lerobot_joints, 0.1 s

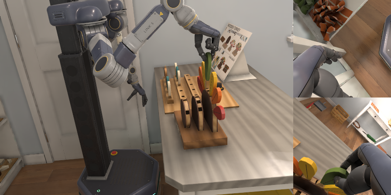R joints 60 78 -48 87 68 -90 0, 541 -357 1055, 5 -3 -100, 97 23 4, 1, tips 16 34 124, 16 56 126, 6 45 63, -10 43 56, -22 42 51. L joints -5 -44 36 94 38 -50 -44, 92 359 563, -42 0 -91, -91 0 42, 96, tips 15 12 123, 21 -106 124, 4 -106 125, -13 -107 122, -28 -104 102. Torso joints 520. Base. Camera 470 -1275 1310, -17 90 -40, 99 13 -11
{"right_j1.pos": 60.5, "right_j2.pos": 77.6, "right_j3.pos": -48.4, "right_j4.pos": 87.5, "right_j5.pos": 68.2, "right_j6.pos": -90.5, "right_j7.pos": 0.4, "right_grip.pos": 1, "right_thumb_x.pos": 16.3, "right_thumb_y.pos": 34.0, "right_thumb_z.pos": 123.7, "right_index_x.pos": 16.1, "right_index_y.pos": 55.5, "right_index_z.pos": 125.8, "right_middle_x.pos": 6.3, "right_middle_y.pos": 44.7, "right_middle_z.pos": 62.6, "right_ring_x.pos": -9.8, "right_ring_y.pos": 43.1, "right_ring_z.pos": 55.9, "right_little_x.pos": -22.0, "right_little_y.pos": 42.1, "right_little_z.pos": 50.6, "left_j1.pos": -4.9, "left_j2.pos": -44.1, "left_j3.pos": 36.0, "left_j4.pos": 94.1, "left_j5.pos": 38.1, "left_j6.pos": -50.1, "left_j7.pos": -43.7, "left_grip.pos": 100, "left_thumb_x.pos": 15.1, "left_thumb_y.pos": 12.1, "left_thumb_z.pos": 123.1, "left_index_x.pos": 21.1, "left_index_y.pos": -105.7, "left_index_z.pos": 124.2, "left_middle_x.pos": 4.0, "left_middle_y.pos": -106.2, "left_middle_z.pos": 125.3, "left_ring_x.pos": -12.5, "left_ring_y.pos": -106.9, "left_ring_z.pos": 121.5, "left_little_x.pos": -28.1, "left_little_y.pos": -104.4, "left_little_z.pos": 102.2, "t1.pos": 519.9, "forward.pos": 0.0, "left.pos": 0.0, "turn_left.pos": 0.0}

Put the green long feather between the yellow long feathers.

{"right_j1.pos": 60.6, "right_j2.pos": 77.3, "right_j3.pos": -48.4, "right_j4.pos": 87.3, "right_j5.pos": 68.4, "right_j6.pos": -90.3, "right_j7.pos": -0.4, "right_grip.pos": 0, "right_thumb_x.pos": 16.9, "right_thumb_y.pos": 47.2, "right_thumb_z.pos": 119.2, "right_index_x.pos": 18.5, "right_index_y.pos": 41.3, "right_index_z.pos": 120.5, "right_middle_x.pos": 6.3, "right_middle_y.pos": 44.8, "right_middle_z.pos": 62.5, "right_ring_x.pos": -9.9, "right_ring_y.pos": 43.4, "right_ring_z.pos": 55.9, "right_little_x.pos": -21.4, "right_little_y.pos": 41.7, "right_little_z.pos": 50.9, "left_j1.pos": -4.9, "left_j2.pos": -44.1, "left_j3.pos": 36.0, "left_j4.pos": 94.1, "left_j5.pos": 38.1, "left_j6.pos": -50.1, "left_j7.pos": -43.7, "left_grip.pos": 100, "left_thumb_x.pos": 15.1, "left_thumb_y.pos": 12.1, "left_thumb_z.pos": 123.1, "left_index_x.pos": 21.1, "left_index_y.pos": -105.7, "left_index_z.pos": 124.2, "left_middle_x.pos": 4.0, "left_middle_y.pos": -106.2, "left_middle_z.pos": 125.3, "left_ring_x.pos": -12.5, "left_ring_y.pos": -106.9, "left_ring_z.pos": 121.5, "left_little_x.pos": -28.1, "left_little_y.pos": -104.4, "left_little_z.pos": 102.2, "t1.pos": 519.9, "forward.pos": 0.0, "left.pos": 0.1, "turn_left.pos": 0.0}
